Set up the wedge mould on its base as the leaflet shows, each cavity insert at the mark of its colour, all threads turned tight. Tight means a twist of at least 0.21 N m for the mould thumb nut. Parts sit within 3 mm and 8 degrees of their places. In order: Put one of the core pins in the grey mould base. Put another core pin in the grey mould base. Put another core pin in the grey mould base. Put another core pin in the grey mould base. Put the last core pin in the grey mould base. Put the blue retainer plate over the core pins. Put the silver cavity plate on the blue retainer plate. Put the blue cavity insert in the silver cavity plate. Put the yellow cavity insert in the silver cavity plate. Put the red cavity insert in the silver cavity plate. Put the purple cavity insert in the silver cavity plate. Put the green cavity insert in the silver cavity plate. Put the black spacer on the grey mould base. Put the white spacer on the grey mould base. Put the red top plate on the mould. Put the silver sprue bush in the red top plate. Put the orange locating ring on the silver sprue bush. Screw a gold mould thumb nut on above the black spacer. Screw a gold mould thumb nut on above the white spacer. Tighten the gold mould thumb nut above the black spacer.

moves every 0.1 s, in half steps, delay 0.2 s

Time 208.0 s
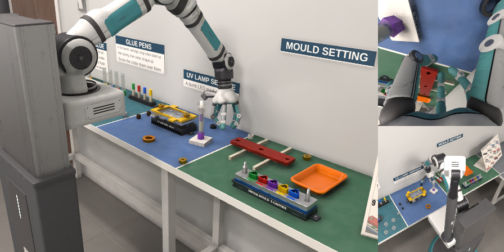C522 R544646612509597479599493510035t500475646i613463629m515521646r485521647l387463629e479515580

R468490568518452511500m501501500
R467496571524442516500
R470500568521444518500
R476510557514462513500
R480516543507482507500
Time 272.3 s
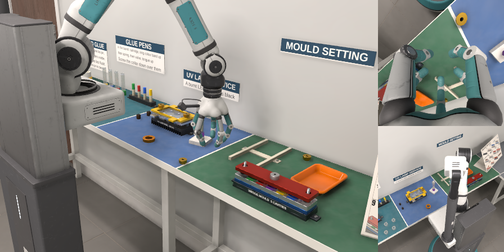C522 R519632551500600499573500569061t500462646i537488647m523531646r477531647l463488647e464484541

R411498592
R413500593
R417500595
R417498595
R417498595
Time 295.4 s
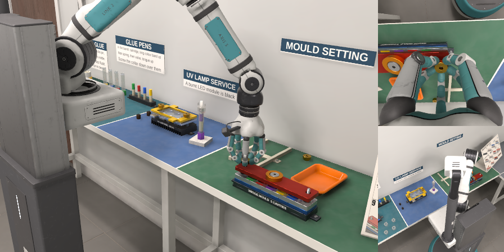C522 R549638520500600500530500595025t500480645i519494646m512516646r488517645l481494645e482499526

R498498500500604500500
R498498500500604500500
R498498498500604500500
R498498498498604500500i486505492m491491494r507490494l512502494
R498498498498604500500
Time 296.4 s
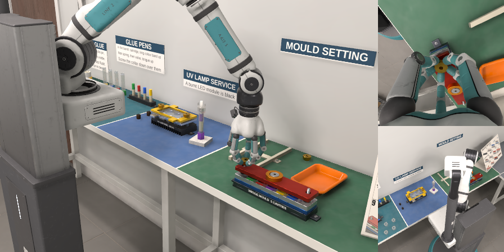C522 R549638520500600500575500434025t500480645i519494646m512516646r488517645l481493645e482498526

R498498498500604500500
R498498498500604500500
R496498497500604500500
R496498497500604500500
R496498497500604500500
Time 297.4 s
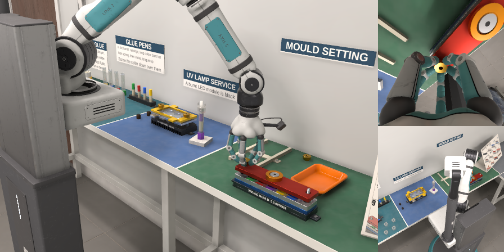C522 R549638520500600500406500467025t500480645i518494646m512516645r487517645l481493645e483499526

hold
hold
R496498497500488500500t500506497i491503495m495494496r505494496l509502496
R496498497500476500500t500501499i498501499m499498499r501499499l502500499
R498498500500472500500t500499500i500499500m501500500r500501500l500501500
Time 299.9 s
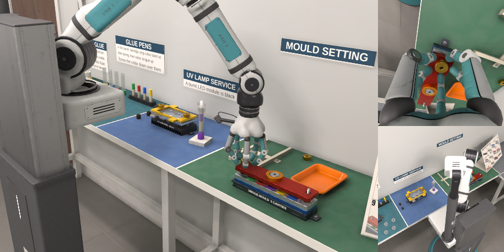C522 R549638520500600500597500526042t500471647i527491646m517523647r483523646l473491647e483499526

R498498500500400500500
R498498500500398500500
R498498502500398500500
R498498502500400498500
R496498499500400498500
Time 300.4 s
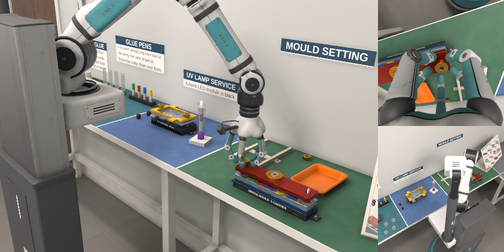C522 R549638520499600500524500597042t500471647i527491646m517523647r483523646l473491647e483499526

R496498499500400500500
R498498500500400500500
R498498500500400500500
R498498500500398500500
R498498500500406498500
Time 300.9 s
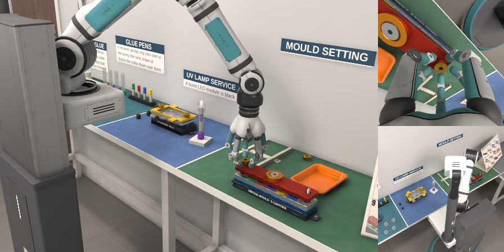C522 R549638520500600500435500576042t500471647i527491646m517523647r483523646l473491647e483499526

R498498500500442498500
hold
hold
R498498500500500500500
hold
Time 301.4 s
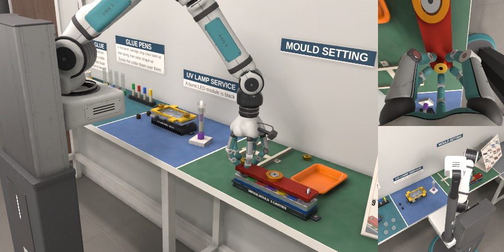C522 R549638520500600500405500530042t500471647i527491646m517523647r483523646l473491647e483499526

R496498499500502500500t500502500m499499500r500499500l501500500
R496498499500512500500t500505500i496501500m497496500r502496500l505501500
R498498500500522500500t500505500
R498498500500526500500t500505500m497496500r503497500l505502500
R498498500500532500500t500505500i496501500m497496500r503497500l505502500
R498498500500560500500t500505500i496501500m497496500r503497500l505502500
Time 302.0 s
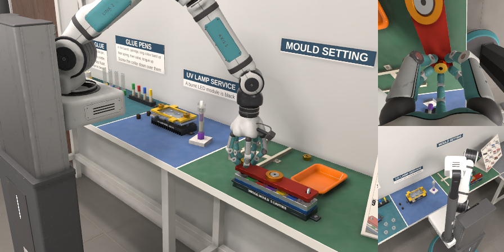C522 R549638520500600500410500543033t500477647i524492646m515519647r485520646l477492647e483499526

R498498500500586500500t500505500m496496500r503496500l503501500
R498498500500598500500t500500499i496501501m499500500r500499500l500500499
R496498499500600500500t500500499i496501500
R498498500500600500500t500503499i499500499m497497498r501498499l503500499
R498498500500602500500t500507498i496502497m495493496r504493497l508502497
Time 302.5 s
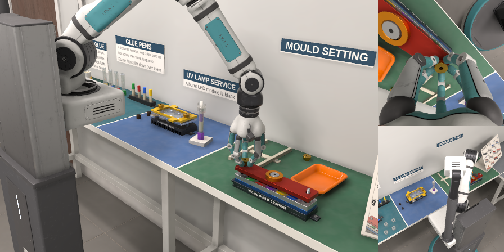C522 R549638520500600500457500590028t500479647i520493647m513517648r487519647l479494647e483499526

R498498500500602500500t500509496i492504495m492489494r507489494l512503495
R498498500500602500500t500510495i489505494m490488493r508487493l513504494
R498498500500600500500t500510495
R498498500500600500500
R498498500500602500500
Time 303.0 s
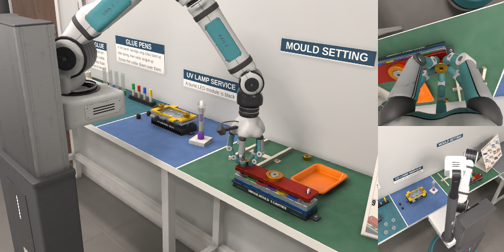C522 R549638520500600500557500582025t500481647i519494646m513516647r488518647l481494646e483499526

R498498500500602500500
R498498500500602500500
R500498500500604500500
R500498498500606500500
R498498498500606500500
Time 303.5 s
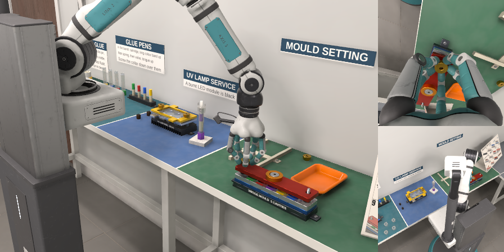C522 R549638520499600500600501499025t500481647i519494646m513516647r489518646l481494646e483499526

R498498498500606500500
R498498498500606500500
R498498498500604498500
R498498498500602498500r506489494l511505495
R498498498500602500500
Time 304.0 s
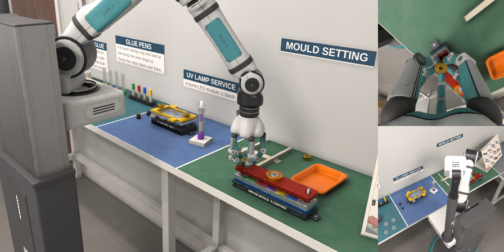C522 R549638520500600500552500415025t500480647i519493646m513516647r489518646l481494646e483499526

R498498498500602500500
R498498498500602500500
R498498498500602500500
R496498497500600500500
R496498497500600500500
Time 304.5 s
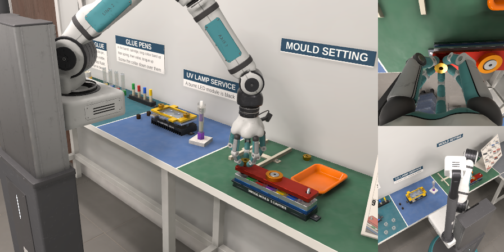C522 R549638520500600501459500409025t500480647i519493646m513516647r488517647l481494647e483499526

R496498497500602500500
R496498497498602500500
R496498497498596500500
R496498497500562500500
hold
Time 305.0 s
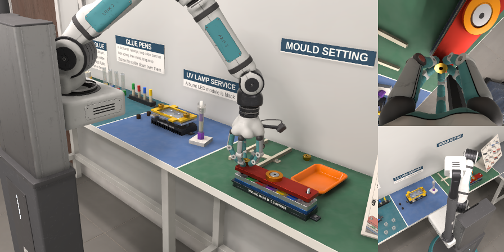C522 R549639520500600500402500480025t500480647i519493646m512516647r488517647l481494647e483499526

R496498499500504500500
hold
hold
R496498499500486500500t500508496i492503495m492491494r505491495l509504495
R496498497500476500500t500503498i497501498m497497498r502496498l504502498
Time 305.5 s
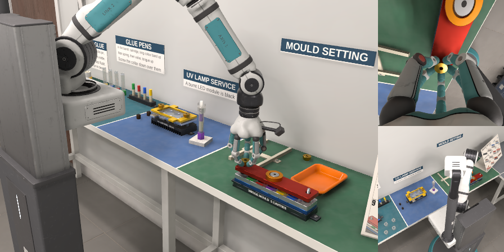C522 R549639520500600500400500490025t500480647i519494646m512516647r488518647l481494647e483499526

R496498499500472500500t500499500i500499500m501500500r500501500l500501500
R496498499498466500500i501500500m501500500l500501500
R496498499498442500500i501500500m501500500r500501500l499501500
R498498500500414500500t500499500i501500500m501501500r500501500
R498498500500402500500t500498500i502499500m502502500r499502500l498500500
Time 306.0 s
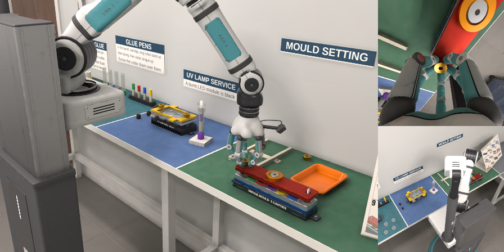C522 R549638520500600500407500464028t500478647i520493646m513517647r487518647l479492648e483499526

R498498500500400500500t500496500i503499500m503503500r498503500l497500499
R496498499500398500500t500497499i502499500r499502500l496499499
R498498500500398500500r499501500l498500500
R498498500500400500500m500501500l499500500
R498498500500400500500m499500499r500499500l501500500
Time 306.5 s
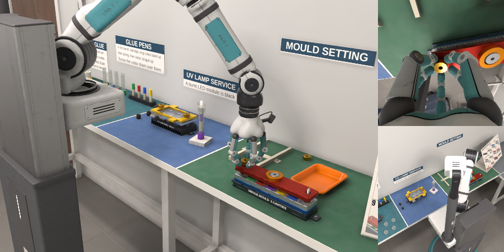C522 R549639520500600500483500401035t500474647i523492646m516520647r486521647l475492647e483499526

R498498500500398500500t500501500
R498498500500396500500
R498498500500394500500
R498498500500394500500
R498498500500394500500
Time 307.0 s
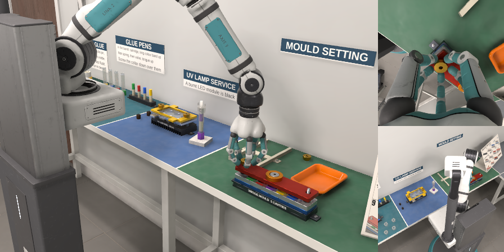C522 R549639520500600500573500431034t500475646i523492646m515520647r486520647l476492647e483499526

R498498500500394500500
R498498500500394500500
R496498499500394500500
R496498499500396500500
R498498500500398500500
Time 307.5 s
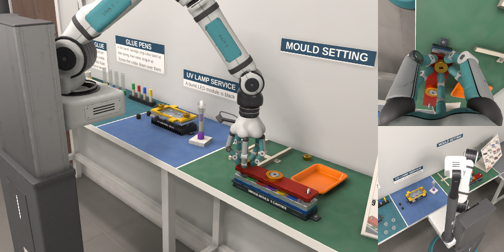C522 R549639520500600500599500515034t500475646i523492646m515520647r486520647l476492647e483499526

R498498500500400500500
R498498500500400500500
R498498500500398500500
R498498500500398500500
R498498500500400500500
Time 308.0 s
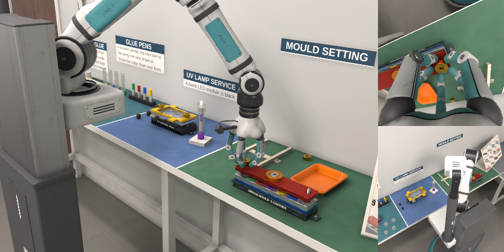C522 R549639520500600500534500594034t500475646i523492646m515520647r486520647l476492647e483499526

R498498502500400498500
R496498501500400498500
R496498499498400500500
R498498500498398500500
R498498500500398500500
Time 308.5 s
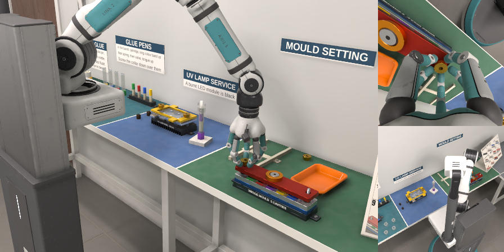C522 R549639520500600500451500587034t500475646i523492646m515520647r486520647l476492647e483499526

R498498500500406500500
R498498500500442500500
hold
hold
hold
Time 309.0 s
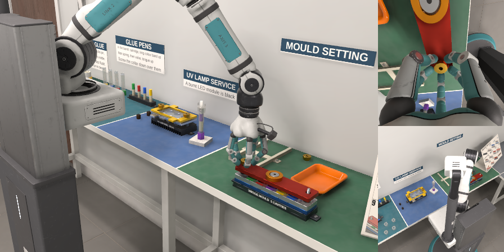C522 R549639520500600500405500530034t500475646i523492646m515520647r486520647l476492647e483499527

R498496500500512500500t500503500i498501500m498497500r502497500l504501500
R498496500500524500500t500505500i496501500m497496500r503495500l505502500
R498498500500528498500m497496500l505502499
R498498500500532498500t500505500i496502500m497496500l503501499
R498498500500558500500t500499500i496502500m499500500r500499499l501500499
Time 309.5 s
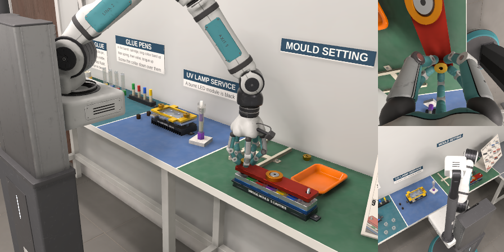C522 R549638520500600500410500544027t500479647i520493646m513518647r487518648l479494647e483499527

R498500500500586500500t500503498i497501498m497496497r503495497l505501497
R498500500500598500500t500506497i493502496m494492495r506490495l510503496
R498498500500600500500t500510495i489504493m491489493r509487492l514504493
R498498498500600500500t500509496r508488493
R498498498500600500500
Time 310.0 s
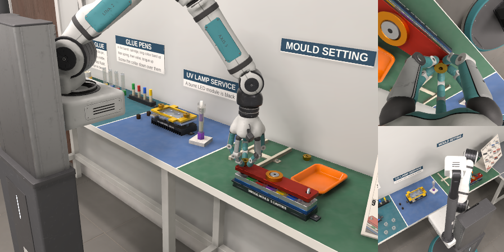C522 R549639520500600500466500594025t500480646i519493646m513516647r488517647l480494647e483499527

R498498500500602498500l513503494
R498498500500602498500
R498498498500600500500
R498498498500600500500
R498498498500602500500
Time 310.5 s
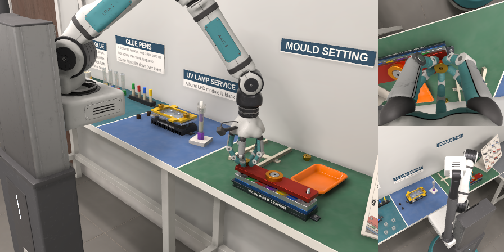C522 R549639520500600500557500582024t500480646i519493646m513516647r489517647l480494646e483499527

R498498498500604500500
R498498498500606500500
R498498498500606500500
R498498498500606500500i490505495r506488494l512502494
R498498498500606498500
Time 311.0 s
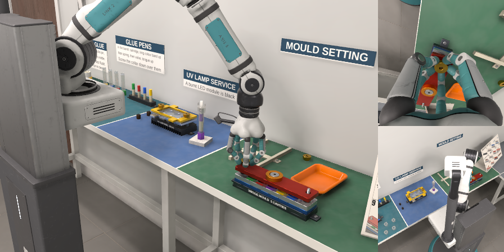C522 R549639520499600500600501497024t500480646i519493646m513516646r489517647l481494646e483499527

R498498498500606498500
R498498498500606500500
R498498498500606500500
R498498498500606500500
R498498498500606498500
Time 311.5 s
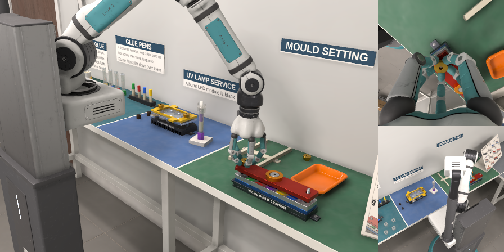C522 R549639520499600500551500414024t500480647i519493646m513516646r489516647l481494647e483499526

R498498498500606498500
R496498497500604500500
R498498500500602500500
R498498500500602500500
R498498498500602500500
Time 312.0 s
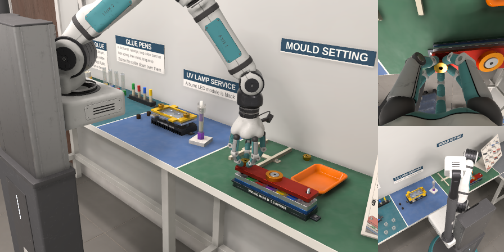C522 R549639520500600500464500407024t500480647i519493646m512516646r488516647l480494647e483499526

R498498498500602500500
R498498500500600500500
R498498500500588500500
R498498500498550500500
hold
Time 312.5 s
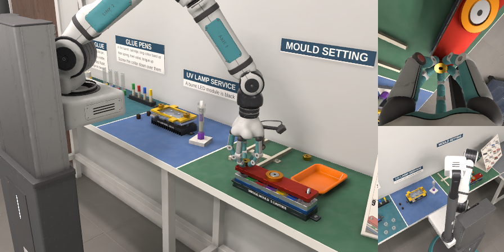C522 R549639520500600501402500482024t500480647i519493646m512516646r488516647l480493647e483499526

R498498500500502498500
hold
R498498498500500500500
hold
hold
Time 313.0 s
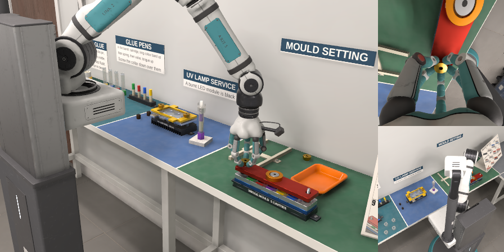C522 R549639520500600500401500489024t500480647i519493646m512516646r488516647l480493647e483499526

R498498500500488500500t500506497i493503496m495494496r504492496l508503496
R498498500500476500500t500501499i498501499m499499499r501498499l502501499
R498498500500472500500t500499500i500499500m501500500r500501500l499500500
R498498500500468500500i501499500m501500500
R498498500500442500500t500499500i501499500m501500500r500501500l499500500
